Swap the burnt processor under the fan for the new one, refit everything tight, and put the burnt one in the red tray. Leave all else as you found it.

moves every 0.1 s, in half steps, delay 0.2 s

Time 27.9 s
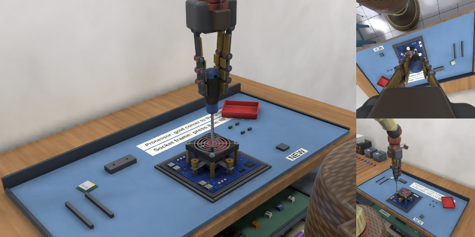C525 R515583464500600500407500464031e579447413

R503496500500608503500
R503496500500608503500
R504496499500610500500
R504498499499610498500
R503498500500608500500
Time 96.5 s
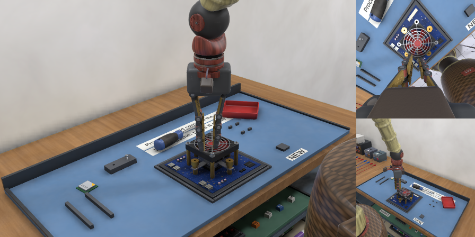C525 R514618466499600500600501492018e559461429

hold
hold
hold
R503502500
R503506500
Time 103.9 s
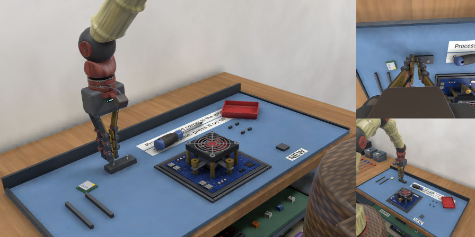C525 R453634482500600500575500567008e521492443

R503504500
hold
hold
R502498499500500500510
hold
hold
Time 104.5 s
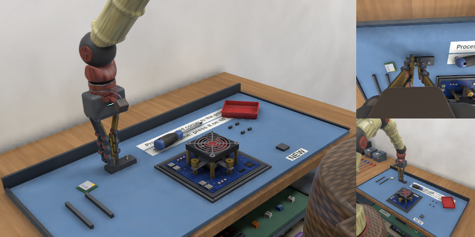C525 R453636482500600500575500567008e520494444

hold
hold
hold
hold
hold
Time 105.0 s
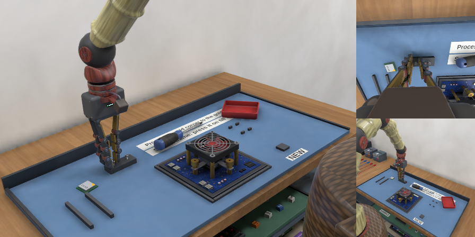C525 R453636482500600500575500567018e519494444

R503486500
R504472499
R503446498
R504428499
R513430500
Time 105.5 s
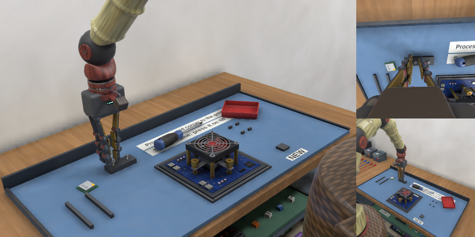C525 R453634482500600500575500567018e520492443

R529446498500500500540
R555468495500500500540
R580482496500500500540
R602492494500500500540
R612494494500500500540
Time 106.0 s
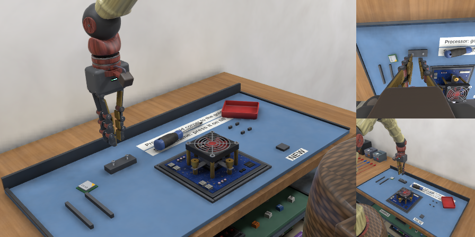C525 R459620482500600500574500567018e528481440

R616498493499500498540
R615498494499500498540
R615498494500500497540
R613498493500500497540
R609496494500500500540
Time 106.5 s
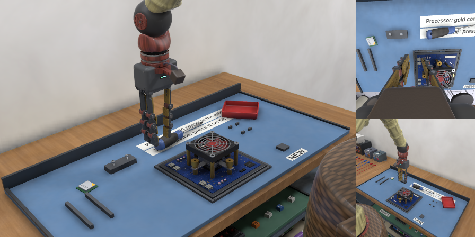C525 R487619481499600500574501567042e544471439

R602498494500500500540
R576498497500500497536
R548502496
R522500498
hold
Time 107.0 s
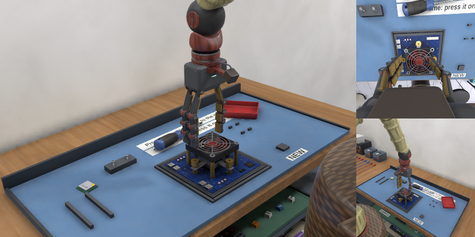C525 R513619479499600500574501567086e558464437

hold
hold
R503506500
R503516500
R502522499
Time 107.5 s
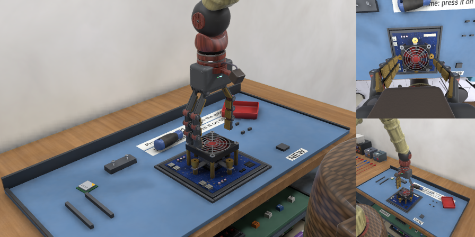C525 R516620479500600500574500567104e558464437

R502520499
R503518498
R504516499
R504510499
hold
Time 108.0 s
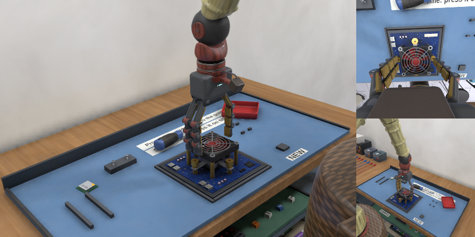C525 R516625479500600500574500567104e556467439

R502496499
R502494499501500502478
R502496499
hold
hold
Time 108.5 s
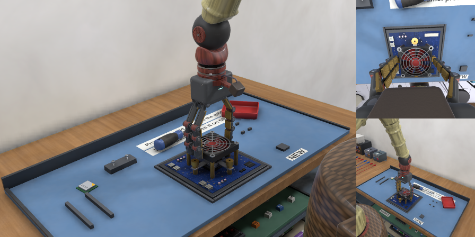C525 R516627479500600500574500567104e555468440

hold
hold
hold
hold
hold
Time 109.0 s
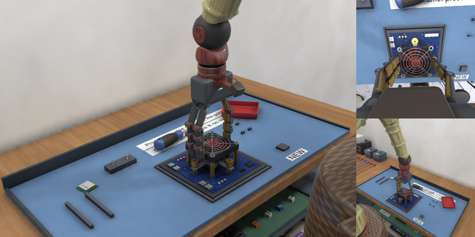C525 R516627479500600500574500567092e555468440

hold
hold
hold
R503472500
R503450500
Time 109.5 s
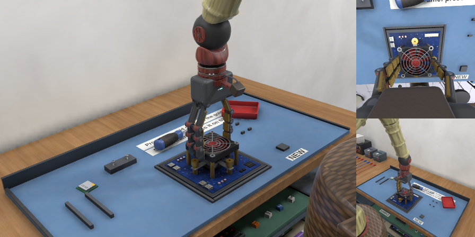C525 R516627479500600500575500567091e555468440

R509450505
R521466514
R540484535
R555492554
R569496566
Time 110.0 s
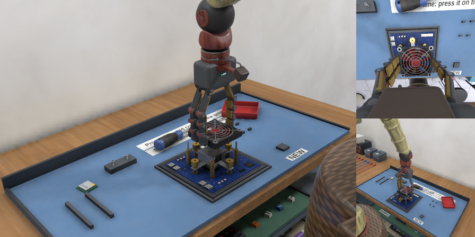C525 R519618481499600500574500567091e560463437

R578496571
R581496571
R577496569
R568500561
R558506551
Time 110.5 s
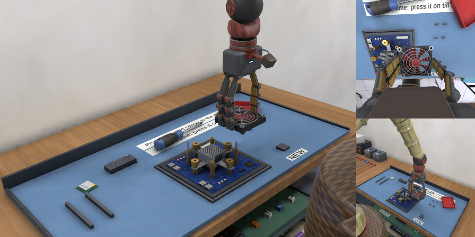C525 R537618499499600500574501567091e568463445

R541520536
R524540522
R512564509
R504576502
R502570499
